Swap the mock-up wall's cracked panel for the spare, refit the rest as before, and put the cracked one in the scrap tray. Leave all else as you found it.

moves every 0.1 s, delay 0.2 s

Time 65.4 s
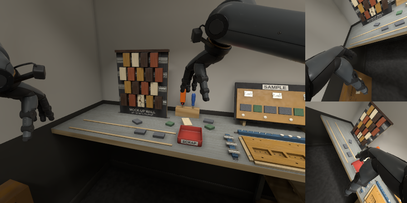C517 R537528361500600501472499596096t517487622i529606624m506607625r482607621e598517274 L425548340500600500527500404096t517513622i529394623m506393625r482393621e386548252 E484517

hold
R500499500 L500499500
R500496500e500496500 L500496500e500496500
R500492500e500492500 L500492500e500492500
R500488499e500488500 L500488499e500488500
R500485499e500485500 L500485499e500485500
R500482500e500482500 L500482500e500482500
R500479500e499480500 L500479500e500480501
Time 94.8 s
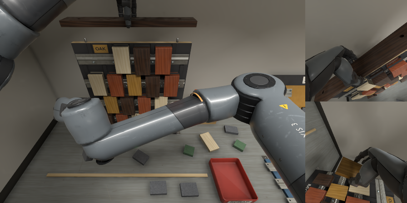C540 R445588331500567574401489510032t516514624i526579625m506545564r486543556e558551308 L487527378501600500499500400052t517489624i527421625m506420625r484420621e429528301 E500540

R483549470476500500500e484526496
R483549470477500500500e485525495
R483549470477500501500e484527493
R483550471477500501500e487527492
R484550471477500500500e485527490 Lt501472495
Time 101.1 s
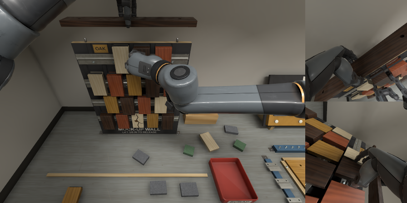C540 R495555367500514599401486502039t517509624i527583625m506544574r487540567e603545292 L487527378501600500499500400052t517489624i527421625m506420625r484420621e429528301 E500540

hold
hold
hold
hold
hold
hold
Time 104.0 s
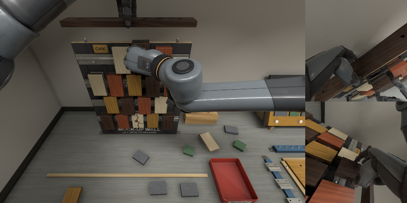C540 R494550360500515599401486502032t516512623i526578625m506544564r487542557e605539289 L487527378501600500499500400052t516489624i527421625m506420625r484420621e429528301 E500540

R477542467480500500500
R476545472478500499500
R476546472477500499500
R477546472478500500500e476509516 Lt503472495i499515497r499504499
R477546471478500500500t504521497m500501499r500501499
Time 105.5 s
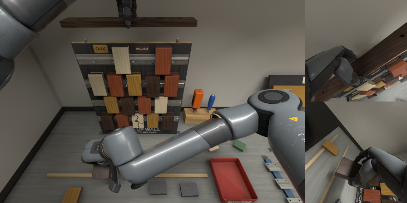C540 R459624309500596526401496515033t516512623i526578625m506545563r486543556e571563306 L487527378501600500499500400052t517489624i527421625m506420625r484420621e429528301 E500540

R480546478481500501500e478528494
R485544482485500501500e481525493
R491540489491500501500e488524492
R496532495496500501500e492519493
R499522498
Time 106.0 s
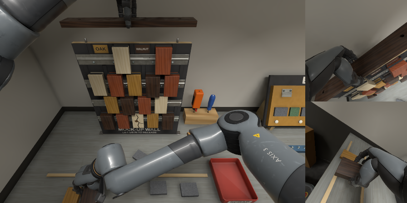C540 R447650296500599489401501515033t516512623i526578625m506545563r486543556e558577304 L487527378501600500499500400052t517489624i527421625m506420625r484420621e429528301 E500540

R500514500
R501510500
R501506500
R500503500
hold
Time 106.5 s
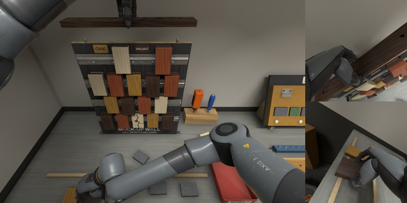C540 R446662294499599486401501514033t516512623i526578625m506545563r486543556e555584301 L487527378501600500499500400052t517489624i527421625m506420625r484420621e429528301 E500540

hold
R501502500t503516498i498483497
Rt501506500i499494500
R501501500t500499500i500501500
Rt500499500i500501500
R501500500t500499500i500501500
R501497501t500498500i500502500
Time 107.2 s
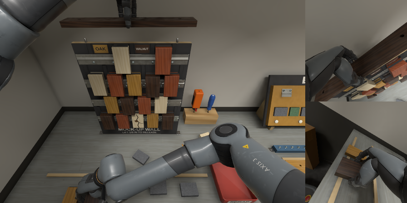C540 R446663294499599486401501514035t516511624i526579625m506545563r486543556e555584301 L487527378501600500499500400052t517489624i527421625m506420625r484420621e429528301 E500540

R501486500t500497500i500503500
R501474501501500500500
R503464505505500500500t500499500m500499503r500499503
R506456510510500500500t500501500m500498507r500499505 Lt501472495i500515498m500509498r499504500
R511450518516500499500m500498507r500499505e514470509
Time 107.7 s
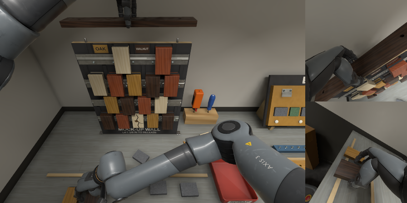C540 R446657295499599486401501515040t516508623i527583625m506545563r486543556e557582302 L487527378501600500499500400052t517489624i527421625m506420625r484420621e429528301 E500540

R515448525522500499500m500500507r500499505e516468508
R516447527525500500500m500501505r500499505e517468506
R516448528525500500500r500499504e517468504
R516448528525500500500m500500502r500499503e515469502
R516449528525500499500e516469500
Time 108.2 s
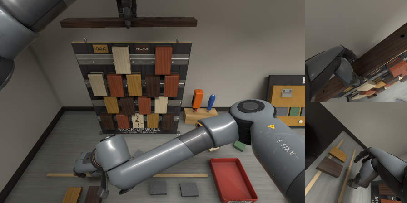C540 R453630306499598520401496515038t516509623i527583625m506544573r487541564e565566306 L487527378501600500499500400052t517489624i527421625m506420625r484420621e429528301 E500540

R517449528525500499500
R517449529525500500500
R516450529526500500500
R516450529526500499500e516476495
R516450529525500499500e515476493
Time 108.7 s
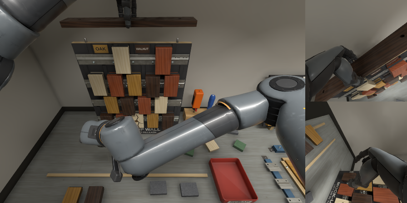C540 R462601324499578562401490511038t516509623i527583625m506544575r487540567e574551306 L487527378501600500499500400052t517489624i527421625m506420625r484420621e429528301 E500540

R516450529525500500500e517482492
R516451530525500500500e518488492
R516452532525500500500e516490492
R515457536523501500500e514492493
R512465539519500500500e510496494
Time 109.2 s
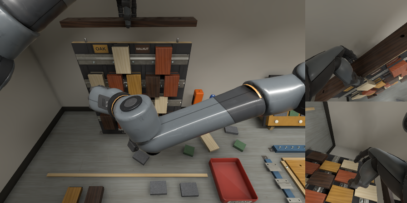C540 R471572341500540592401487506038t516509623i527583625m506544575r487540567e584541302 L487527378501600500499500400052t517489624i527421625m506420625r484420621e429528301 E500540

R507479537511500500500
R502492531504500500500
R500499523
R500501517
R500500514
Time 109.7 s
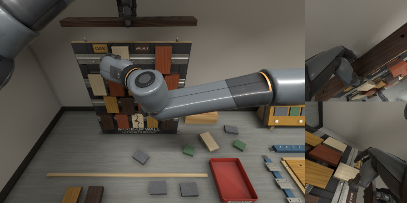C540 R476555360500514599401486502038t516509623i527583625m506544575r487540567e588539300 L487526378501600500499500400052t517489624i527421625m506420625r484420621e429528301 E500540

R500499511
R500499509
R500500507
R499500504
hold
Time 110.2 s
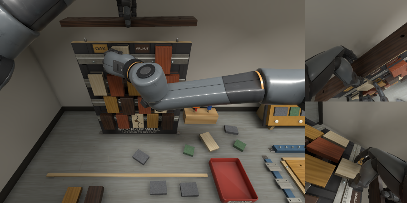C540 R476555368500514599401486502038t516509623i527583625m506544575r487540567e587540301 L487526378501600500499500400052t517489624i527421625m506420625r484420621e429528301 E500540

hold
hold
Rt501504500i500495500
hold
Rt500504500i499495500
Rt500502500
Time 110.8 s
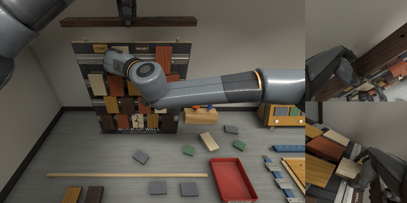C540 R476555370500514599401486502037t516509623i527582625m506544575r487540567e586541301 L487527378501600500499500400052t517489624i527421625m506420625r484420621e429528301 E500540

Rt500510500i499490499m500500498r500500498
Rt502517498i499483497m500500497r500500497
R501497499t502520498i499481497m500500497r500500497
R500493499t502521497i498480496m500500497r500500497
R500488499i498479496m500500497r500500497e500489498 Lt503472495i500515498r499504500
R500487499m500500497r500500497 Li500515498r499504500
R500489499m500500497r500500497 Li500515498r499504499
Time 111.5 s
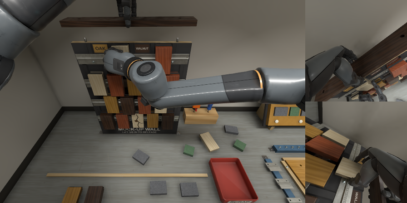C540 R476554370500514599401486502032t516512624i526578625m506544571r487540563e586540301 L487527378501600500499500400052t517489624i527421625m506420625r484420621e429528301 E500540

R500493500 Lt502472495i500515498r499504499
R500496493m500500497r500501497 Li500515498r499504499
R500498481 Li500515498r499504500
R499503470498501500500t504521497m500500497 Li500515498r499504500
R497511462494502499500m500501498r500501499e500493499 Li500515498r499504500
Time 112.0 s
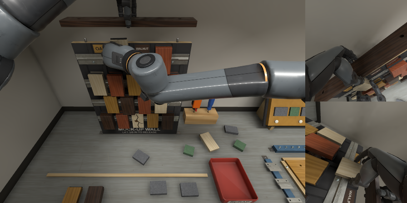C540 R476549368500514599401486502032t515512624i526578625m506544567r487540559e587536300 L487527378501600500499500400052t517489624i527420625m506420625r484420621e429528301 E500540

R493524463488502498500e493492501 Li500515498r499504500
R489539472481504498500e484497506 Li500515498r499504499
R486550481476505497500e479502509 Lt501472495i500515498r499504499
R485554485474505497500e477506510 Li500515498r499504499
R485554487474505498500e477508509 Li500515498r499504500
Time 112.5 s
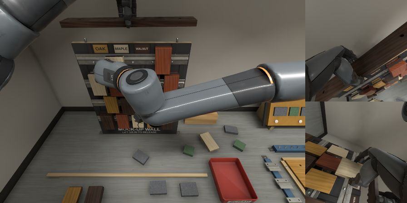C540 R473561352504531595401489508032t516512624i526578625m506545564r487542557e584534301 L487527378500600500499500400052t517489624i527420625m506420625r484420621e429528301 E500540

R486553486474504498500 Li500515498r499504500
R486553486474503499500 Li500515498r499504500
R486554486474502500500 Li500515498r499504499
R487554486475501501500e486523506 Li500515498r499504499
R487555487475500502500e486522504 Li500515498r499504500
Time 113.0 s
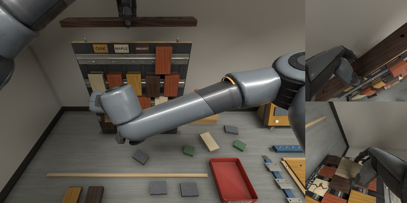C540 R466592344513572568402500519032t516513624i526578625m506545564r487542557e572540305 L487527378501600500499500400052t517489624i527420625m506420625r484420621e429528301 E500540

R487555488476500503500e487526503 Li500515498r499504500
R487556487476500505500e488531502 Li500515498r499504500
R487554488476499506500 Li500515498r499504499
R488556487476498506500 Li500515498r499504499
R489554489478499505500 Li500515498r499504499
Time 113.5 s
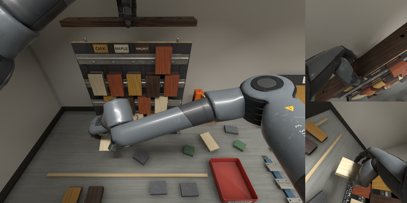C540 R458624335509596528402504519032t516513624i526578625m506545564r487542557e564554308 L487527378501600500499500400052t517489624i527420625m506420625r484420621e429528301 E500540

R490552490481499505500 Li500515498r499504500
R492546492486499504500 Li500515498r499504500
R496540495491500502500 Li500515498r499504500
R499530498496500501500e488518494 Li500515498r499504500
R500520499 Li500515498r499504500
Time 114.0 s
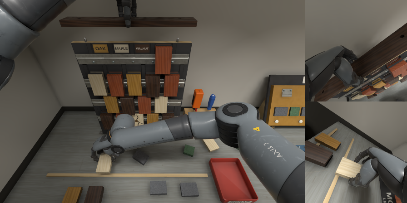C540 R452653329500599490401502515032t516513624i526578625m506545564r487542557e555572305 L487527378501600500499500400052t517489624i527420625m506420625r484420621e429528301 E500540

R500513499 Li500515498r499504499
R500510499 Li500515498r499504499
R500506500 Li500515498r499504499
Li500515498r499504500
Li500515498r499504500
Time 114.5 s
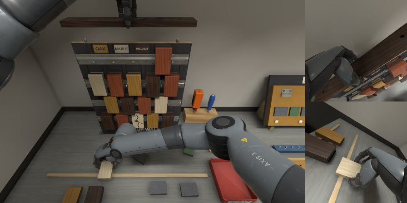C540 R451665328499599486401501515033t516512624i526578625m506545564r487542557e551579303 L487527378501600500499500400052t517489624i527420625m506420625r484420621e429528301 E500540

Li500515498r499504500
Li500515498r499504500
Rt502511499i499490498 Li500515498r499504499
R501502500t499500500i500499500 Li500515498r499504499
Rt500499500i500501500 Li500515498r499504499
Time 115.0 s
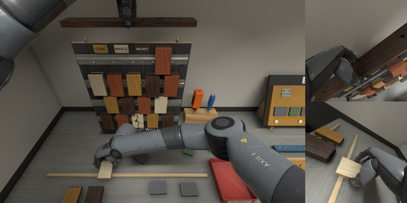C540 R451665328499599486401501515033t516512624i526578625m506545564r487542557e551579303 L487527378501600500499500400052t517489624i527420625m506420625r484420621e429528301 E500540

R501501500t500499500i500501500 Li500515498r499504500
R501499500t500498500i500502500 Li500515498r499504500
R501498500t500498500i500502500 Li500515498r499504500
R500491500t500497500i500503500 Li500515498r499504500
R500480500t500499500m500500502r500500502 Li500515498r499504500
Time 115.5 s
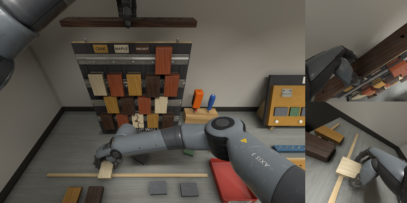C540 R452665328499599486401501515036t515510623i527580625m506545564r487542557e551580303 L487527378501600500499500400052t517489624i527420625m506420625r484420621e429528301 E500540

R504468501503500500500t501500500m500499505r500499505 Li500515498r499504499
R510459502507500500500t501501500m500500506r500498506 Li500515498r499504499
R519452504513500500500t501501500m500500506r500499506 Lt502472495i500515498r499504499
R527449506519500500500m500500506r500500505 Li500515498r499504500
R532447507523500500500 Li500515498r499504500
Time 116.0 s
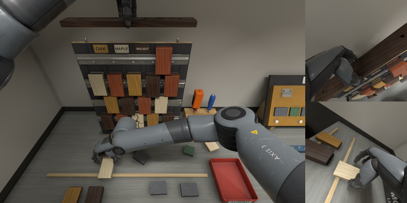C540 R454652329499600492401501515039t516508623i527583625m506544568r487541561e557571306 L487527378501600500499500400052t517489624i527420625m506420625r484420621e429528301 E500540

R534446508524500500500r500500502 Li500515498r499504500
R534446509525500500500m500500501 Li500515498r499504500
R534447509525500499500 Li500515498r499504499
R534448509525500499500e537479486 Li500515498r499504499
R534448510525500499500 Li500515498r499504499
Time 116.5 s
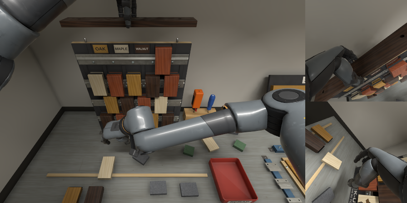C540 R470623335499594534401494514038t516509623i527583625m506544574r487540566e581558304 L487527378501600500499500400052t517489624i527420625m506420625r484420621e429528301 E500540

R535448510525500499500 Li500515498r499504500
R535449510525500499500 Li500515498r499504500
R535449511525500500500 Li500515498r499504500
R535449512526500500500 Li500515498r499504500
R535449512526500499500e531489469 Li500515498r499504500
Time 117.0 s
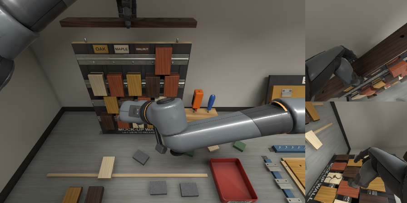C540 R489594341500569572401489510038t516509623i527583625m506544574r487540567e601549294 L487527378501600500499500400052t517489624i527420625m506420625r484420621e429528301 E500540

R535449512525501499500e528489468 Li500515498r499504499
R533451516524501500500e523494470 Li500515498r499504499
R529457523522500500500e517498476 Li500515498r499504499
R522469530516500499500 L500499500i500515498r499504500
R511485532508501499500 Li500515498r499504500
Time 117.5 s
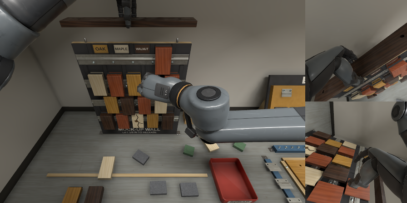C540 R507564348500529596401486504038t516509623i527583625m506544574r487540567e617544277 L487527378501600500499500400052t517489624i527420625m506420625r484420621e429528301 E500540

R503496528503501500500 Li500515498r499504500
R500500521 Li500515498r499504500
R500500516 Li500515498r499504499
R500500512 Li500515498r499504499
R500500510 Li500515498r499504499
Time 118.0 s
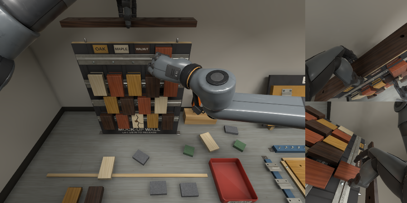C540 R513555362501514599401486502038t516509623i527583625m506544574r487540567e617546276 L487527378501600500499500400052t517489624i527420625m506420625r484420621e429528301 E500540

R500500509 Li500515498r499504500
R500500506 Li500515498r499504500
R500500503 Li500515498r499504500
R500499500 Li500515498r499504500
Li500515498r499504500
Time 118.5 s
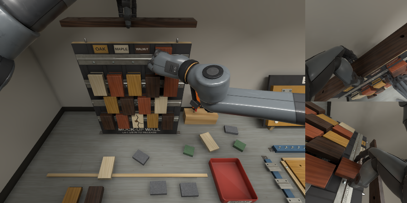C540 R513556368501514599401486503038t516509623i527583625m506544574r487540567e616548279 L487527378501600500499500400052t517489624i527420625m506420625r484420621e429528301 E500540

Li500515498r499504499
Li500515498r499504499
Li500515498r499504499
Li500515498r499504500
Li500515498r499504500
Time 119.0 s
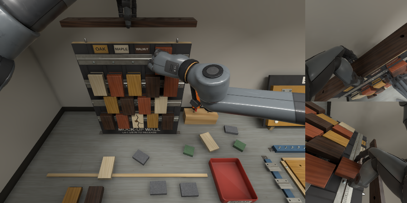C540 R513555368501514599401486503038t516509623i527583625m506544574r487540567e616548279 L487527378501600500499500400052t517489624i527420625m506420625r484420621e429528301 E500540

Li500515498r499504500
Li500515498r499504500
Li500515498r499504500
Rt501503500i500496500 Li500515498r499504499
Rt500504500i499495500 Li500515498r499504499
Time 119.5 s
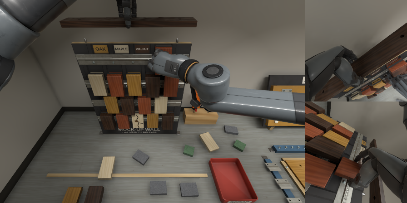C540 R513555368501514599401486503038t516509623i527583625m506544574r487540567e616548279 L487527378501600500499500400052t517489624i527420625m506420625r484420621e429528301 E500540

Rt500504500i499495500 Li500515498r499504499
Rt500499500i500499500 Li500515498r499504500
Rt501507500i500492499m500500499r500500499 Li500515498r499504500
Rt501515499i499485498m500500497r500500497 Li500515498r499504500
R500498499t501520498i498481497 Li500515498r499504500
R500494499m500500497r500500497 Li500515498r499504499
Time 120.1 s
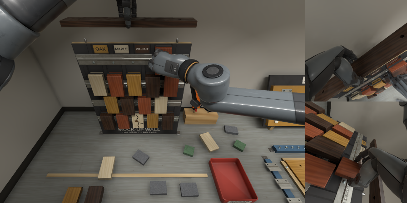C540 R513555368501514599401486503035t517510624i526579625m506544574r487540566e616548279 L487527378501600500499500400052t517489624i527420625m506420625r484420621e429528301 E500540

R500490499t502522497i498480496m500500497r500500497 Li500515498r499504499
R500488499t503522497m500500497r500500497 Li500515498r499504499
R500488499m500500497r500500497 Li500515498r499504500
R500491499t504521497m500500497r500500497 Li500515498r499503500
R500495496 Li500515498r499504500
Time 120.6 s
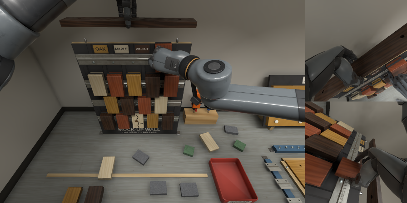C540 R513552368501514599401486503032t515512624i526578625m506544569r487540561e616545279 L487527378501600500499500400052t517489624i527420625m506420625r484420621e429528301 E500540

R500498484m500500497r500501498 Li500515498r499504500
R500500470499499500500e508491486 Li500515498r499504500
R498508459495499500500 Li500515498r499504499
R495519456490498501500m500501498r500501499 Li500515498r499504499
R491534463484497502500 Li500515498r499504499
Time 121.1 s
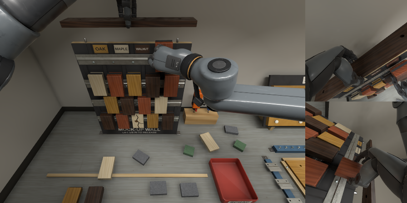C540 R513550362500515599401486502032t516512624i526578625m506544565r487541558e617542275 L487527378501600500499500400052t517489624i527420625m506420625r484420621e429528301 E500540

R488546472479496503500 Li500515498r499504500
R485551477477496503500 Li500515498r499503500
R485552478476496502500e494505510 Li500515498r499504500
R486552475476496502500e494506510 Li500515498r499504500
R487552472476496502500e494509510 Li500515498r499504500
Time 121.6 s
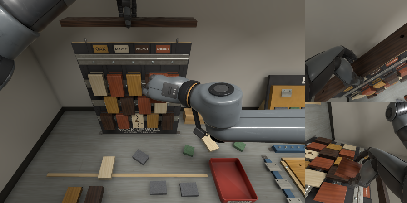C540 R508571343493544589402482501033t516512624i526578625m506545563r487542557e619543273 L487527378501600500499500400052t517489624i527420625m506420625r484420621e429528301 E500540

R488554468476497501500e492510512 Li500515498r499504499
R489553465476498500500e493512512 Li500515498r499504499
R490552461475499499500 Li500515498r499504499
R491552460475500497500 Li500515498r499504500
R491552462475500496500 Li500515498r499503500
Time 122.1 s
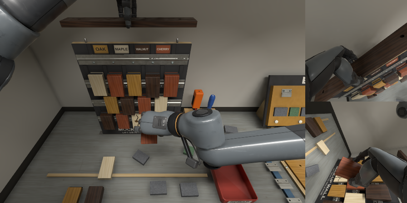C540 R500602327487578561402481504033t516512624i526578625m506545563r487542557e616549279 L487527378501600500499500400052t517489624i527420625m506420625r484420621e429528301 E500540

R490552465475501496500 Li500515498r499504500
R488552468475501495500 Li500515498r499504500
R487553471475501495500e473515523 Li500515498r499504500
R488552474477501495500e471516521 Li500515498r499504499
R490550477480501496500e472518517 Li500515498r499504499
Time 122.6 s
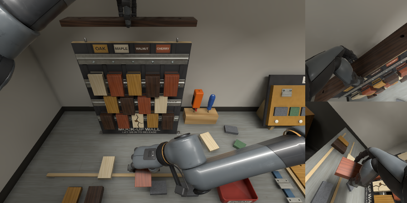C540 R495632306493598518401491512033t516512624i526578625m506545563r487542557e607558289 L487526378500600500499500400052t517489624i527420625m506420625r484420621e429528301 E500540

R493546484487501497500e478523510 Li500515498r499504499
R497538491493501499500 Li500515498r499504500
R499527496497500500500 Li500515498r499503500
R500518499 Li500515498r499504500
R500512500 Li500515498r499504500
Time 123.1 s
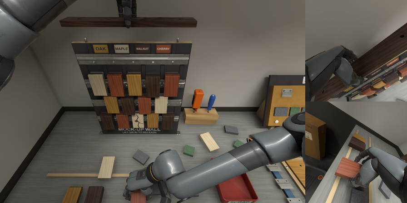C540 R490658294500599486401502515033t516512624i526578625m506545563r487542557e594570296 L487527378501600500499500400052t517489624i527420625m506420625r484420621e429528301 E500540

R500508499 Li500515498r499504500
Rt505521497r500501499 Li500515498r499504499
R501503500 Li500515498r499504499
Li500515498r499504499
Li500515498r498504500
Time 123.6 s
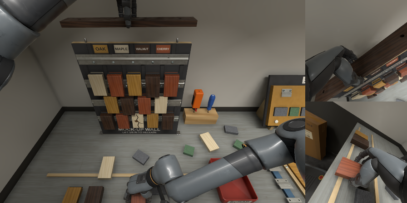C540 R490664294499599486401501514033t516512624i526578625m506545563r486542557e593574296 L487527378501600500499500400052t517489624i527420625m506420625r484420621e429528301 E500540

Rt503514499i499487498 Li500515498r498503500
Rt501503500i500497500 Li500515498r498503500
R501502500t500499500i500501500 Li500515498r498504500
R501501500t499499500i500501500 Li500515498r498504500
Rt500498500i500501500 Li500515498r498504500
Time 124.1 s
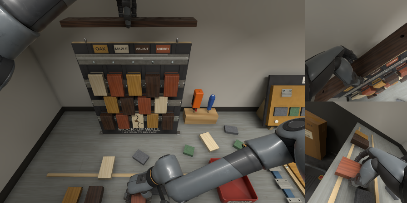C540 R490665294500599486401502514034t517511624i526579625m506545563r486543556e593574296 L487527378501600500499500400052t517489624i527420625m506420625r484420621e429528301 E500540

R500498499t500498500i500502500 Li500515498r498504499
R500494499t500497500i500503500 Li500515498r498504499
R500485500i500502500 Li500515498r498504499
R500475502502500500500t501500500i500502500m500499505r500498504 Li500515498r498503500
R497465506506500500500m500498507r500499505 Li500515498r498503500
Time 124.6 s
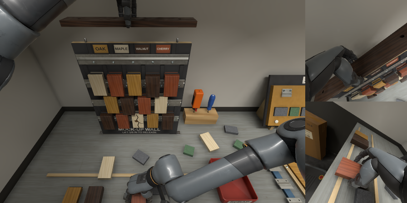C540 R490663294500599486401502515039t516508624i527582625m506545563r486543556e593574296 L487527378501600500499500400052t517489624i527420625m506420625r484420621e429528301 E500540

R494459512511500500500m500499508r500500506 Li500515498r498503500
R490456521519500500500t500501500m500500506r500499506 Li500515498r498504500
R486455529526500500500m500500505 Li500515498r498504500
R485454532529500500500m500500503r500499504e494491505 Li500515498r498504500
R484455532530500500500e488490508 Li500515498r498504500
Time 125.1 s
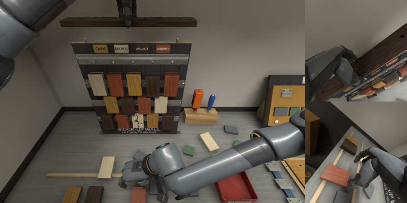C540 R487642302500600509401498515039t517508624i527583625m506544573r487541564e596566296 L487527378501600500499500400052t517489624i527420625m506420625r484420621e429528301 E500540

R484456533530500500500 Li500515498r498504499
R484456532530500500500 Li500515498r498504499
R485456533530500500500 Li500515498r498504499
R485457533530500500500 Li500515498r498503500
R485457534530500500500e483491508 Li500515498r498503500
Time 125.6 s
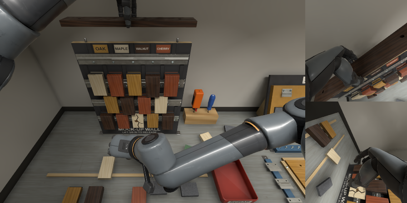C540 R478617322500580560401491512038t517509624i527583625m506543575r487541567e591561300 L487527378501600500499500400052t517489624i527420625m506420625r484420621e429528301 E500540

R485458534530500500500e482489508 Li500515498r498503500
R485458534530500500500 Li500515498r498504500
R485460536528500500500 Li500515498r498504500
R488466540524499500500 Li500515498r498504500
R491476541518499500500e490495503 Li500515498r498504500
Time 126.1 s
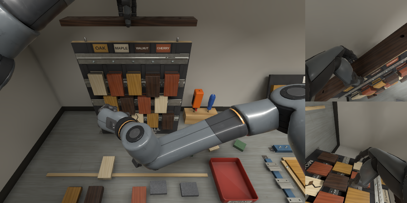C540 R470591342501535594401487506038t517509624i527583625m506543575r487541567e582556304 L487526378501600500499500400052t517489624i527420625m506420625r484420621e430528301 E500540

R496487536510500500500 Li500515498r498504499
R499496527 Li500515498r498504499
R500501520 Li500515498r498504499
R500500516 Li500515498r498503500
R500500513 Li500515498r498503500
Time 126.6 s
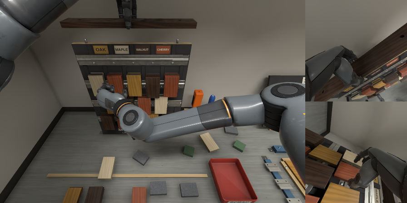C540 R467582361501514599401486503038t517509624i527584625m506544575r487541567e577556305 L487528378501600500499500400052t517489624i527420625m506420625r484420621e429529301 E500540

R500499511 Li500515498r498503500
R500500509 Li500515498r498504500
R500500507 Li500515498r498504500
Li500515498r498504500
Li500515498r498504500
